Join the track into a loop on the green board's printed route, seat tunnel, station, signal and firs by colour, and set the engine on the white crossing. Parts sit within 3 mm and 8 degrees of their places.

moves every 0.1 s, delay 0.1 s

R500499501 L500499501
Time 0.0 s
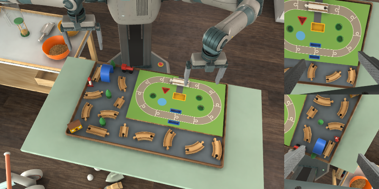C557 R435719461500600500400500496128e358665495 L564733422500600500600500505128e615679489

B501503499
B504510495
B509520490
B514531485
B519541481
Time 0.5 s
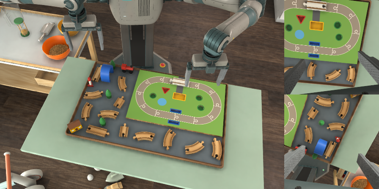C557 R438718460501600500400501499128e363665495 L566732417500600500600500502128e620679482

B522548477
B525554474
B527559471
B529562469
B530563469
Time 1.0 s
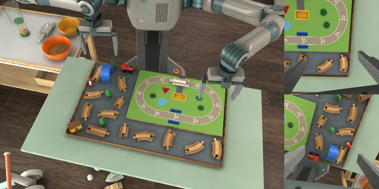C557 R456718452500600500400500508128e384665495 L580733397500600500600500492128e639679457

B529562470
B528560471
B526556473
B523550475
B519543479
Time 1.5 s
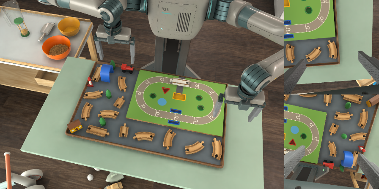C557 R474718442500600500402500518128e406665492 L592733375499600500598501482128e656679429

B515535483
B511525488
B507514493
hold
hold
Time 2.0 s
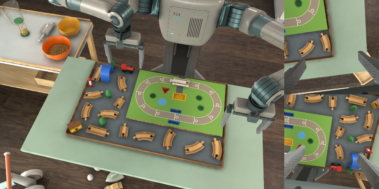C557 R480718438500600500402500522128e415665491 L595733366499600500598501478128e661679418

hold
hold
hold
hold
hold
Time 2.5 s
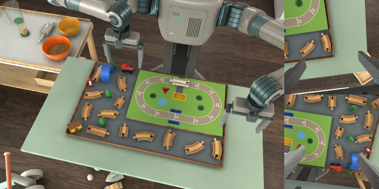C557 R480718438500600500402500522128e414665491 L595733367500600500598501478128e661679418

hold
hold
hold
L501497501
R500500501e500499498 L500495501e498497499
Re499497497 L500493501e498494499
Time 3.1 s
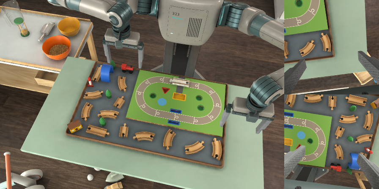C557 R480718438500600500402500522128e414665491 L595732367500600500598500478128e661679418

Re499496497 L500491501e498492498
Re498495497 L500489501e498490498
Re498494497 L501487501e498489498
Re498493497 L500484501e498486499
Re498492496 L500483501e498485499
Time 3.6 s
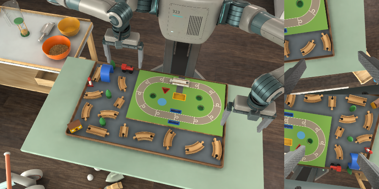C557 R480719438500600500402500522128e414662490 L595728367500600500598500478128e661674418

Re497491496 L500481501e498483499
Re497490496 L500479501e498481498
R501500501e497489496 L501478501e498479499
Re497488495 L501476501e498478499
Re497487495 L501475501e498476499
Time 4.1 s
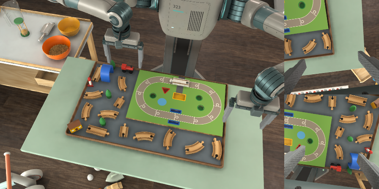C557 R480719438500600500402500522128e412657489 L595720367500600500598500478128e661666418

Re497487495 L500473501e498475498
Re497487495 L500473502e497475498
Re497487495 L500471502e497475498
Re497487495 L500471502e497474499
Re497487495 L500470501e497474499
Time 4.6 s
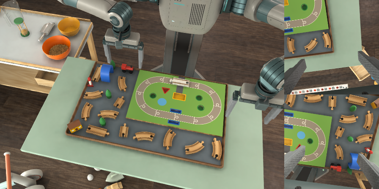C557 R480719438500600500402500522128e411651488 L595709367500600500598500478128e661655418

Re497488495 L500469501e497473499
Re498488494 L500470501e497474498
R500500501e498487494 L500471501e497473498
Re498486494 L500471501e497473498
Re498486494 L501471501e497473498
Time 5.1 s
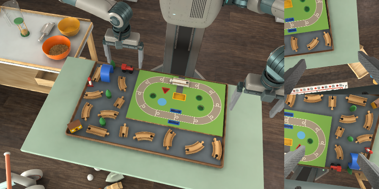C557 R480719438500600500402500522128e410645486 L595697367500600500598500478128e661643418

Re499486494 L501470501e498473499
Re499487494 L501472501e498474499
Re499488494 L500473501e497474499
Re499488494 L500474501e497475498
Re499488494 L500473502e497475498
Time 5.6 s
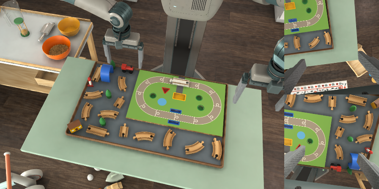C557 R480719438500600500402500522128e409640484 L595685367500600500598500478128e661632418

Re500487494 L500473502e498475498
R500498501e500487494 L501474502e498475498
Re500487494 L501475501e498475498
Re500488494 L501477501e498476498
Re500489494 L500479501e498478498
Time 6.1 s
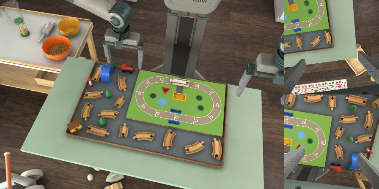C557 R480719438500600500402500522128e409634482 L595675367500600500598500478128e661621418

Re501491495 L500480501e498480498
Re501492495 L500482502e497483498
Re501493496 L500483502e497485499
Re501494496 L500485502e497487499
Re501495497 L501487501e497489498
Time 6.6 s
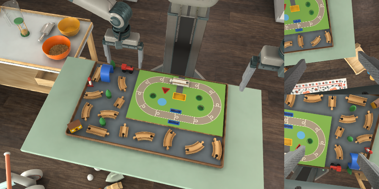C557 R480719438500600500402500522128e409630480 L595668367500600500598500478128e661613418

L501489501e497492498
L501492501e497494498
R501498501 L500494501
hold
hold
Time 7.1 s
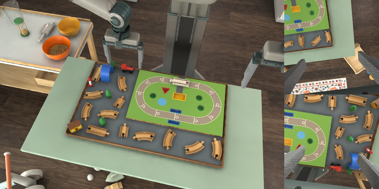C557 R480719438500600500402500522128e409629480 L595664366500600500598500478128e661611418

hold
R500499500500502500500
R499501498500507500500
R499505492500518500500
R498510486500529500460
R498518478500542500460
